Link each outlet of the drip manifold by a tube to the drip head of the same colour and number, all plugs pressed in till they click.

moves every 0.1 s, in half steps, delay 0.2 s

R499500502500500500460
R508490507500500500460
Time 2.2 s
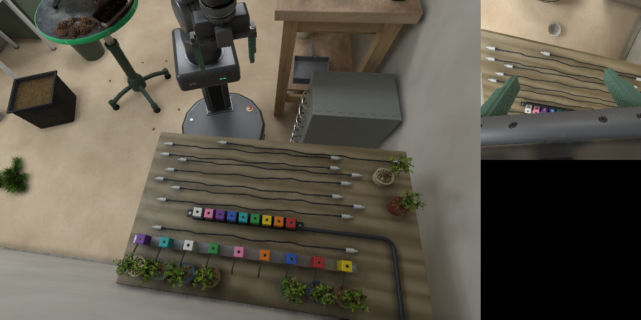C565 R482610369500600500598500519110e451525452

R519476518498500499460
R532456532496500499500
R544440546494500498460
R554430554494500498460
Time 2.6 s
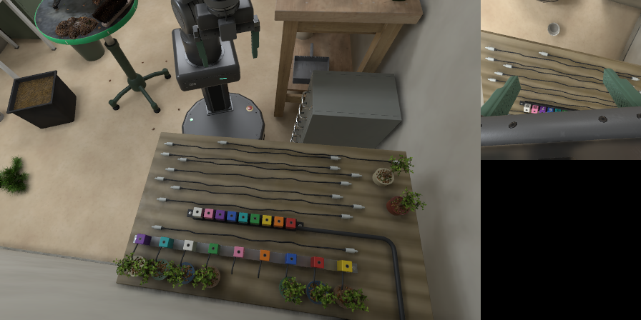C565 R485607371500600499598500519097e450525453

R557426557494500500460
R557426557496500500473
R557426557496500499500
R555430552494500498500
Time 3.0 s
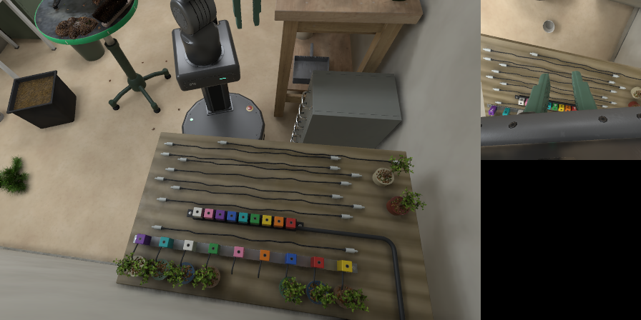C565 R497592383500600494598501519020e444525461

R550436548
R540448540499500497500
R528464526499500497500
R514482514498500499500
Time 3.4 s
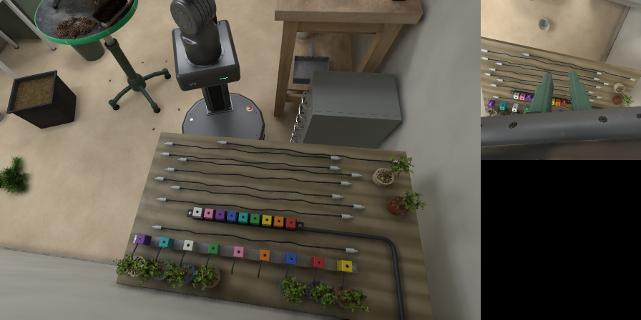C565 R507578393501600491598501519020e440526462

R505494504
hold
hold
hold
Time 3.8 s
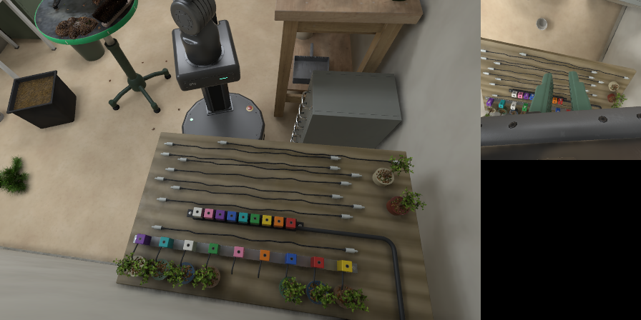C565 R512573397502599489598500519020e440526461

hold
B502502495
B508508481
B515516463
B522523448
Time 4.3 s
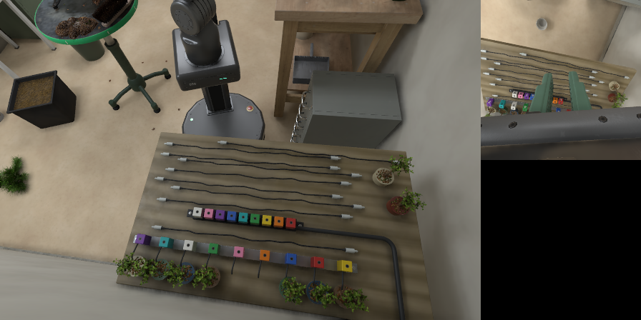C565 R511573396502599489598500518020e440526461

B526526439
B527527437
B525524442
B520520453
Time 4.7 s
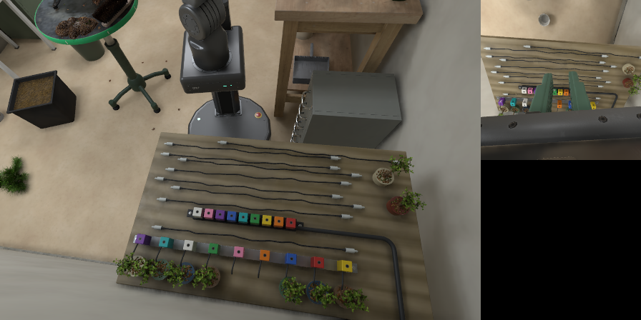C565 R510574378500599489600500502020e449526455

B513513468
B505505486
hold
hold
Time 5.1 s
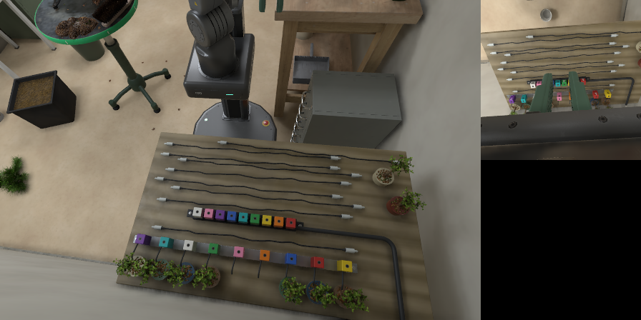C565 R507574363499599490599500489020e457526447

hold
hold
hold
hold
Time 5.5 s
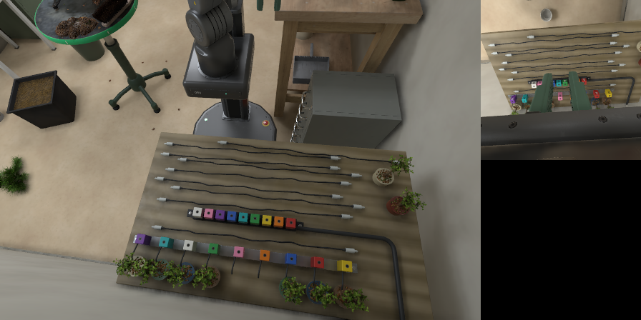C565 R506573364499599490599500489020e457526447

hold
R498504500
R498514500e500514500
R500524500e500528500
R500532500e500538500
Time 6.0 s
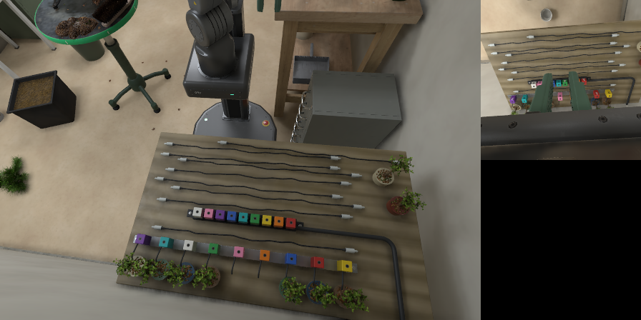C565 R506574364499599490599500489020e457526447

R500540500e500540500
R498548500e500542500
R498552500e500542502
R498548500e500542502
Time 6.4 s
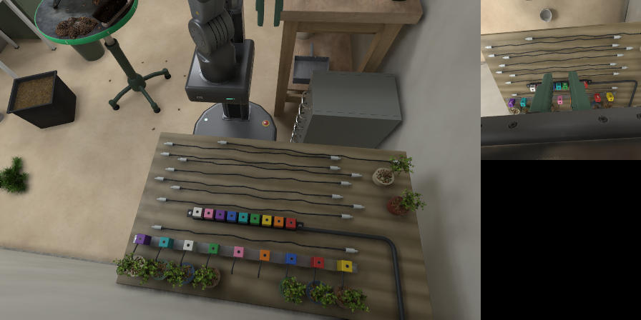C565 R506583364499599490599500489020e457533447

R498542500e500542500
R500540500e500542500
R500540502e500542500
R498542502e500542500
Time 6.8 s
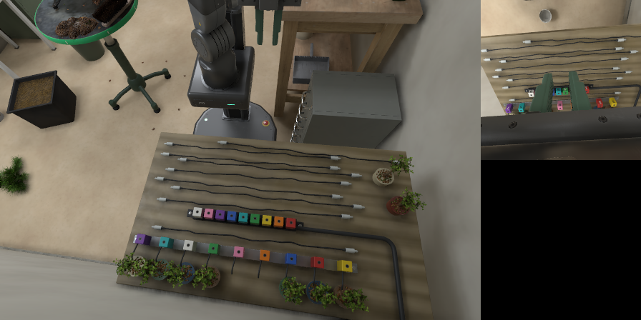C565 R506593364499599490599500489020e457542447

R498540500e500542500
R500540500e500542500
R500542500e500542500
R498540500e500542500
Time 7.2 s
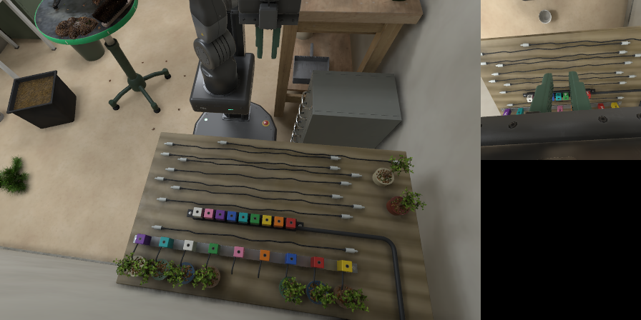C565 R506602364499599490599500489020e457551447

R498540500e500542500
R498540500e500542500
R500540500e500542500
R500542500e500542500
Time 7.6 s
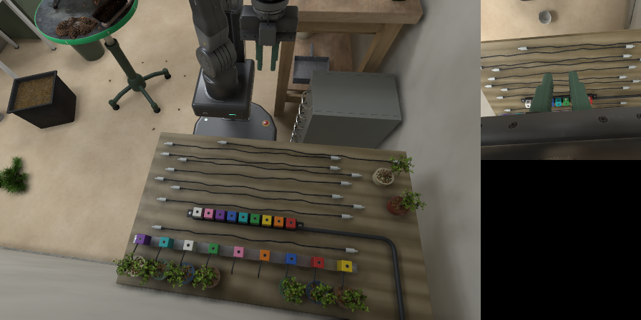C565 R506611364499599490599500489020e457560447

R500542500e500542500
R498542500e500542500
R498542500e500542500
R498540500e500542500
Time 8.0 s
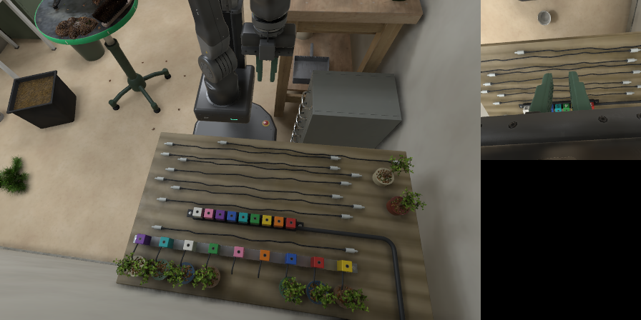C565 R506620364499599490599500489020e457570447

R500538500e500542500
R500532500e500542500
R500524500e500536500
R498514500e500520500
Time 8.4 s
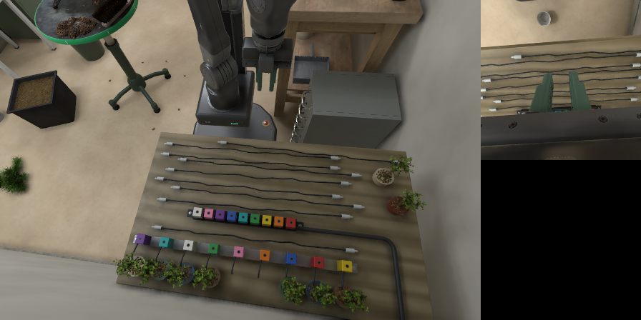C565 R506629364499599490599500489020e457579447

hold
hold
R484506481504490502500
R468514457509478507500
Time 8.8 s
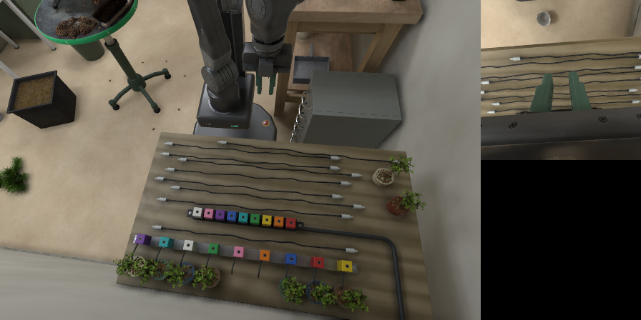C565 R506631364499599490599500489020e457584447

R451522434515468511500
R439524419517460513500
R431526410519454516500
R428528408519452518500
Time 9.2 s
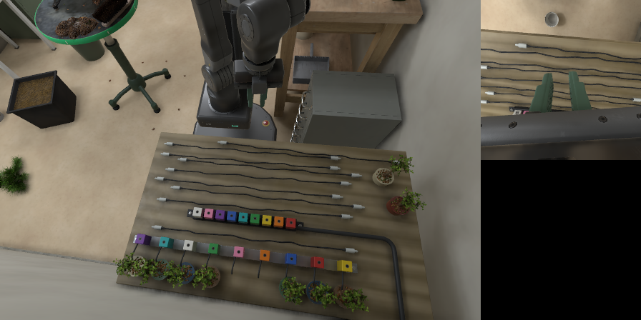C565 R498635354494600497599506508020e462583441

R428528406519452518500
R428528406519450518500
R426528405519450518500
R426528405519452518500
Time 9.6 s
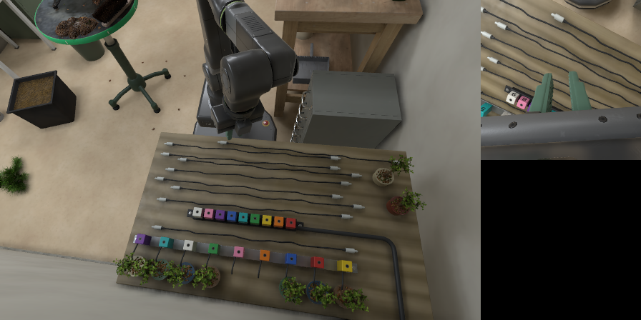C565 R484640336483598507591513539020e471585422

R428528406519452518500
R428528406519450518500
R428528406519450518500
R428526406519450518500
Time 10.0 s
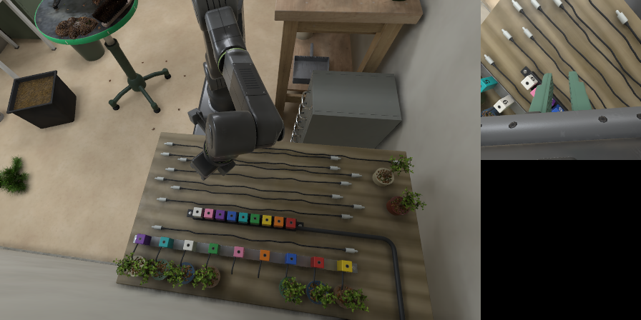C565 R468646315468594512569514571020e475592399

R428526406519450518500
R428528408519452516500
R433534418515458515500
R439538435511464513500
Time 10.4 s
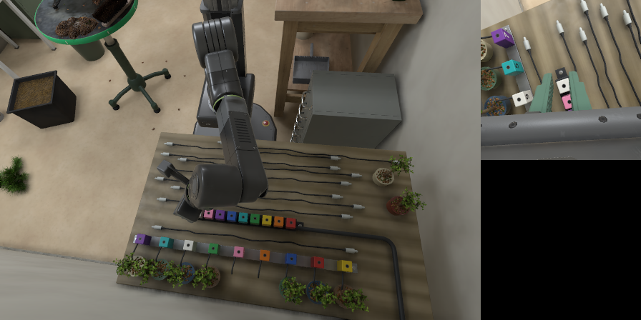C565 R450653292451587511532506594020e476603380

R457536464507478509500
R475532488502492504500
R490518499
hold
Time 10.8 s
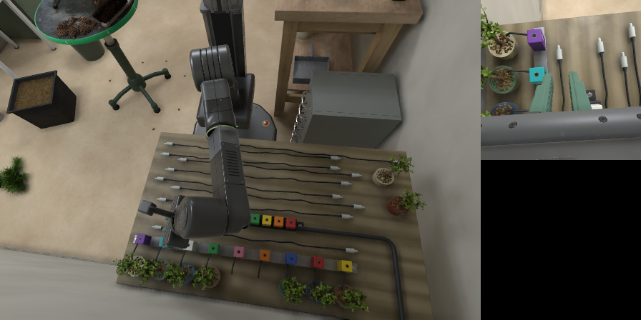C565 R439661281443582508512499599020e473612368

hold
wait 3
R500498504
hold
hold
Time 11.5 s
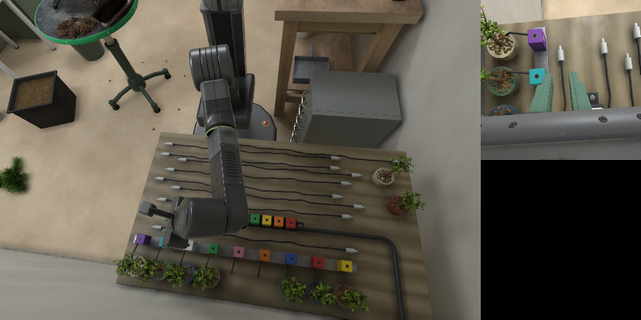C565 R438663281443582507511500599020e473612368

hold
R484516505501494508500
R467534507501490516500
R451552508500488522500
R445562507500486524500
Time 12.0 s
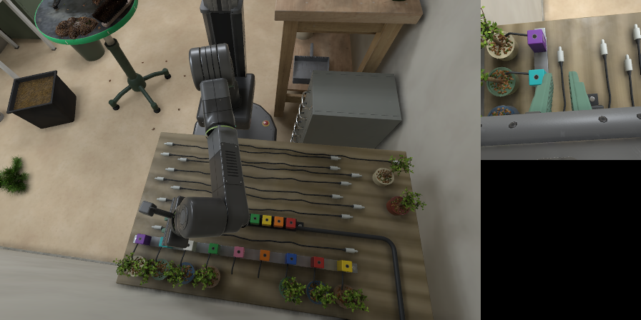C565 R437664281441580506510500600020e473611369

R453564506
R470554503500496504500
R484538503
R494526503
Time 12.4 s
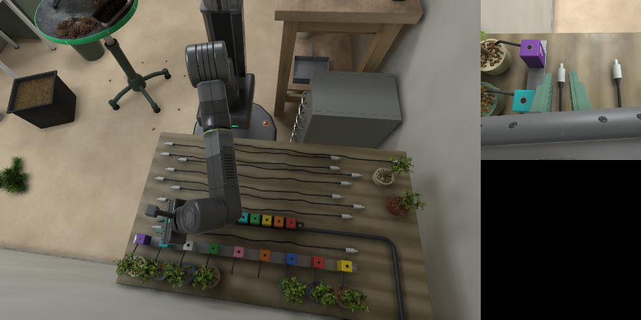C565 R427677282430571501502500600020e470610369

R498512502
hold
hold
R500502502500500500480
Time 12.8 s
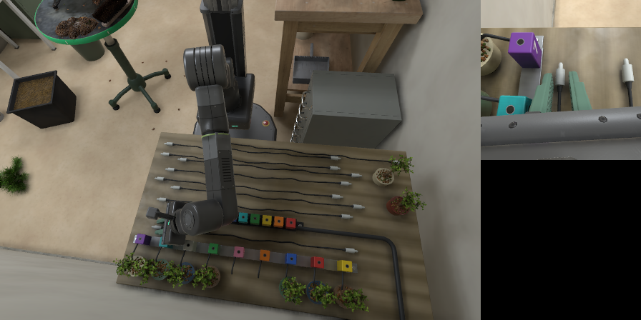C565 R425683282430571501501500600020e469611368

hold
hold
hold
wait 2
R498488500498502498500
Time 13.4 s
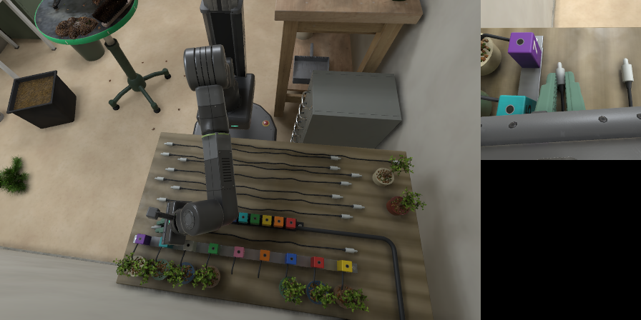C565 R425683282429571501501500600010e470612368

R498462500496504498500
R500436502489512491500
R502422504476524478500
R502422502467532469500
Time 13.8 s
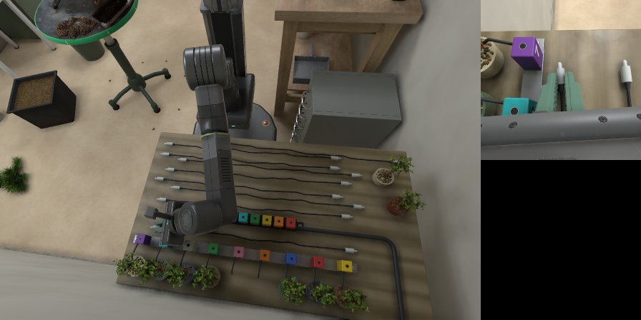C565 R424680282430571501502501600009e469611369

R504426502465536467500
R514436505465538467500
R525448508463538467500
R541460512463536467500
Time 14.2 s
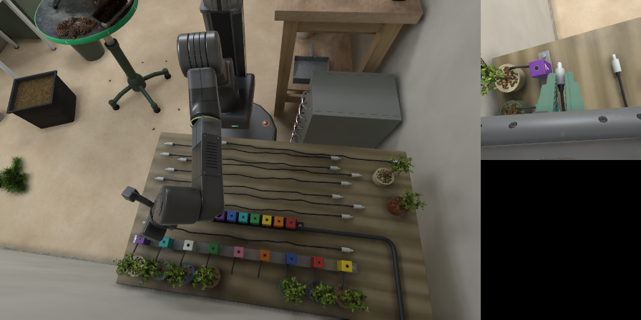C565 R425664282445584498526520594009e466606375

R553472513463536467500
R565482514463538467500
R575490516463538467500
R581494519463536467500
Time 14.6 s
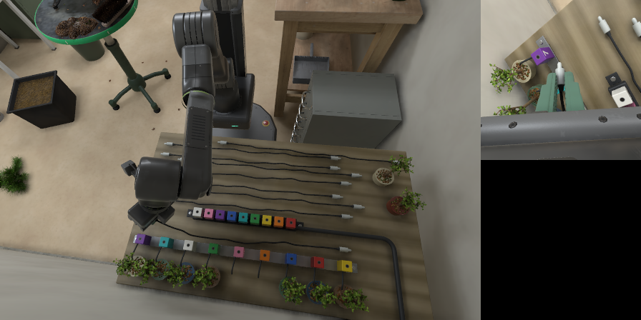C565 R432656284463592487554533578009e465599384

R581494519463536467500
R581494519463536467500
R581496519463536465500
R581496519463538465500
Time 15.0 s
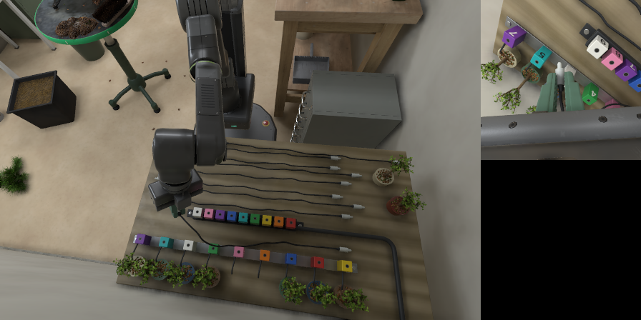C565 R450654287481592466583534545009e467592399

R581496517463538467500
R579498517463536467500
R575504512463536467500
R558524503472528474500
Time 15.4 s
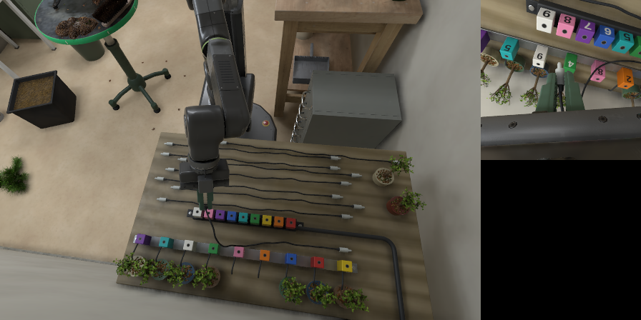C565 R466653290490584447597521515009e469587414

R533552491485514485500
R509562485493506493500
R501550492
R498528500
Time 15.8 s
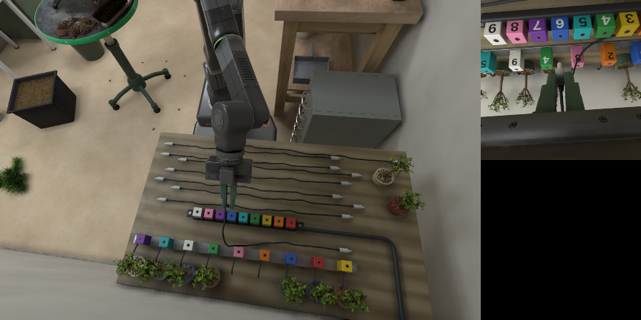C565 R481659291492572431599501489009e471586417

R498510502
hold
hold
hold
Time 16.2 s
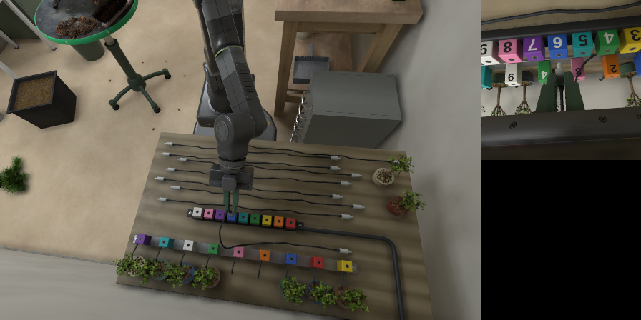C565 R481666290492570430599500488009e472587413

hold
R500498502
R500502502
R498510500
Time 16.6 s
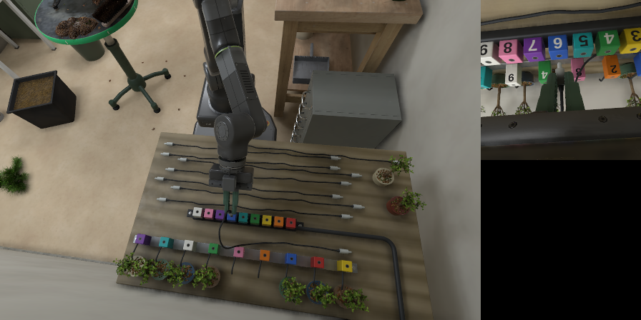C565 R481666290492571430599500488009e472587413

R498516498
R498514498
R498512500
R500508502
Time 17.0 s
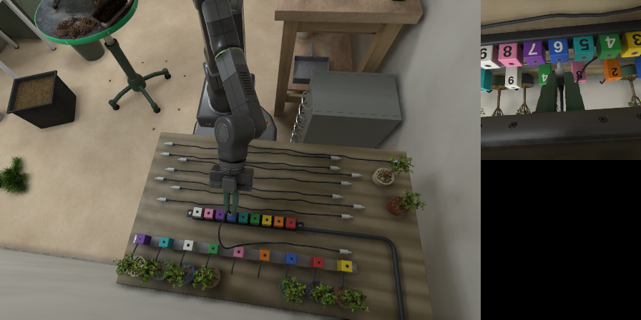C565 R481668290492571430599500488009e472587412

R500508502
hold
hold
hold
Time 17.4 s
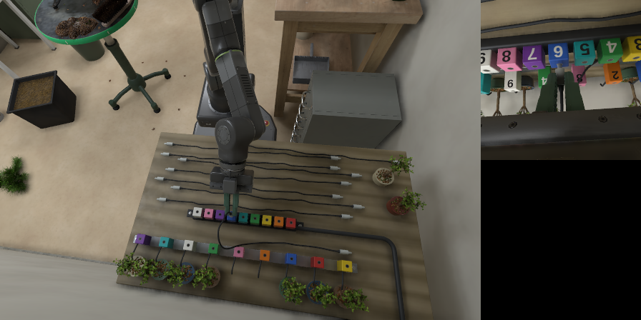C565 R481670289492570429599500488009e472588411

R498510502
R498518500
R498524500
R498530500
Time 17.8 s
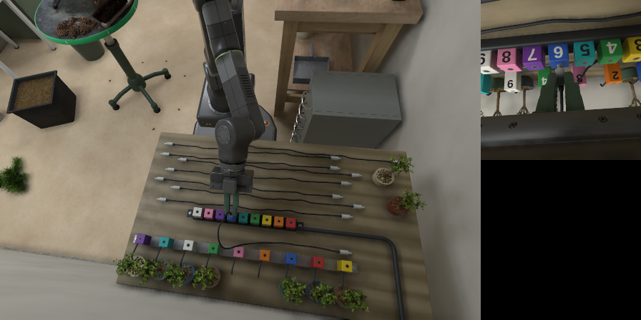C565 R481670289492570429599500489009e472588411

R498538500
R498538498
R498538498
R498540498
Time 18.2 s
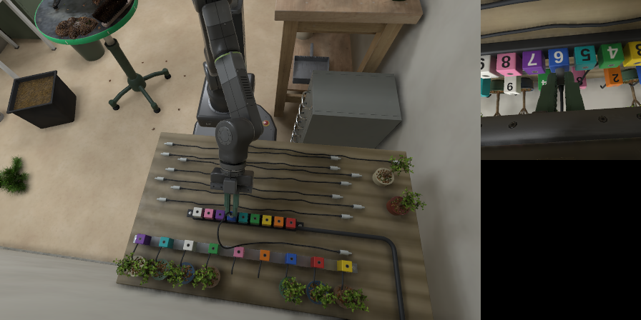C565 R481672290492568428599500489009e472588410

hold
R498538498
R500526498
R500512500
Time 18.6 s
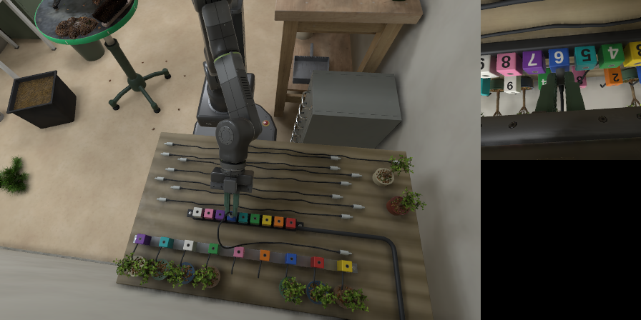C565 R481672290492567426599500489010e472588410

R500502500
R500492502
R500490502
hold
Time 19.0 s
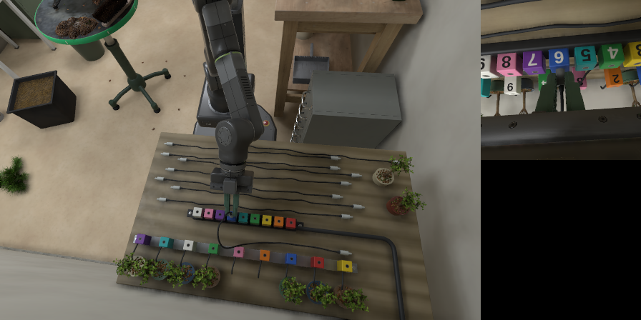C565 R481672290492569428599500489010e472588411

hold
hold
R500492502498500500510
R498496502
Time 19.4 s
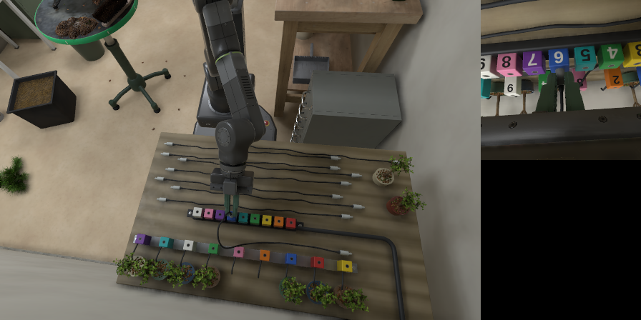C565 R481672290492571430599500488009e473588411

R498498502
R498500502
hold
R500496504
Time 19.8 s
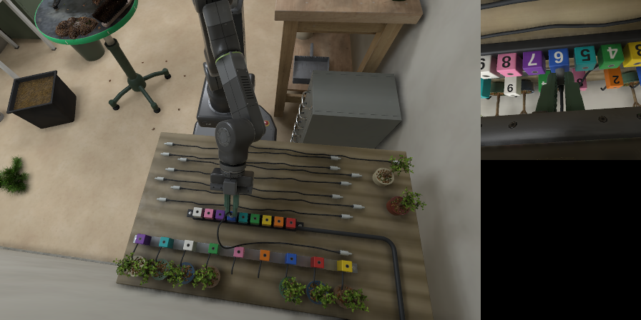C565 R481672290492571430599500488009e473588411

R500480518
R505462539
R511440559502502496500
R519428564507508493500
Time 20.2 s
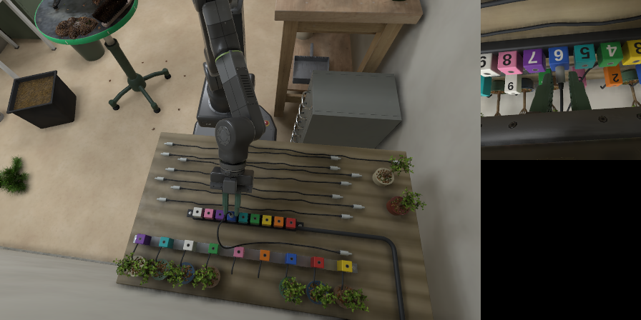C565 R481670291492571430599500488019e472587413

R532436543518520479500
R549456512529530468500
R559478485533532463500
R559492469533534461500
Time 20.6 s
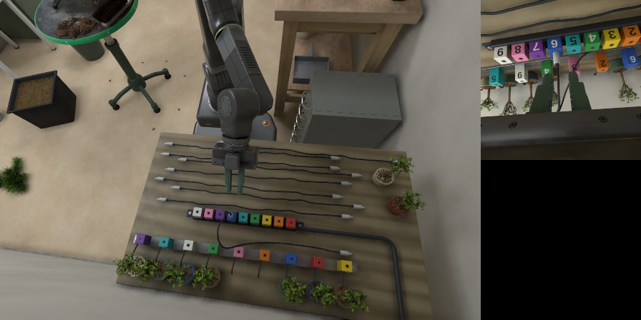C565 R485656302493575434598493481019e469585425

R555500463531534461500
R554502460531534461500
R552502460531534461500
R552502458531534463500
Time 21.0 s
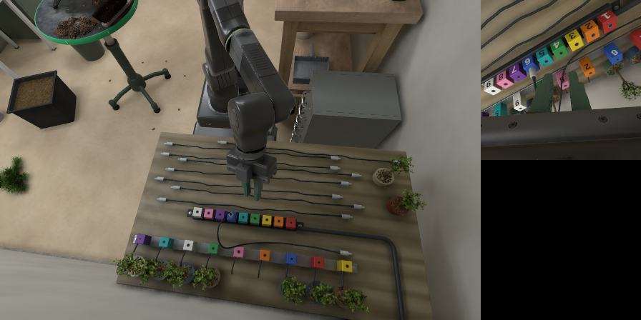C565 R498653296503589455585474453019e475588412

R552502460531534463500
R552502460531534461500
R554500460531534461500
R554500460531536461500
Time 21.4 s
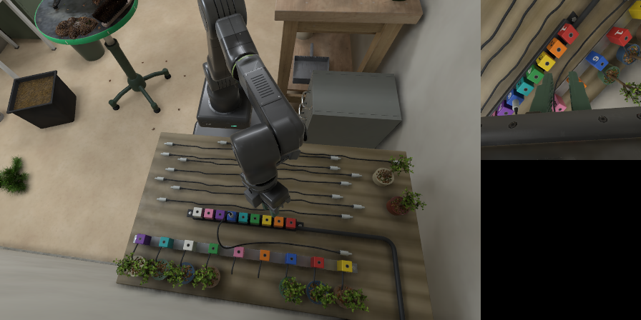C565 R509654287520595475560468427019e480596393

R553500462531534461500
R552500460531534461500
R552502460531534461500
R553502462529534462500
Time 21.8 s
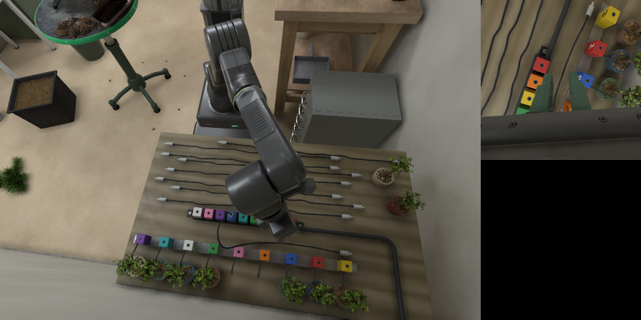C565 R521655278543590489529475408019e483606377

R553508464527532464500
R553518468525528468500
R540526479516518481500
R527526494505506492500
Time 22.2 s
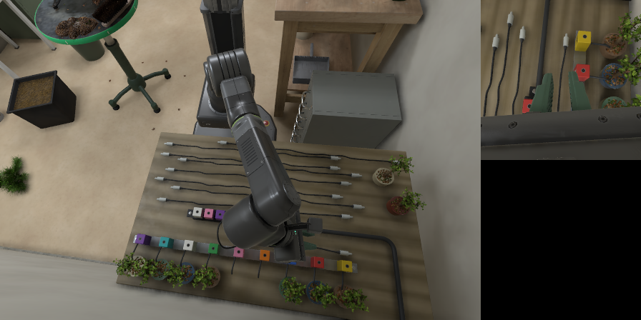C565 R532655270562578494503490400019e483616366

R514514501
hold
hold
hold
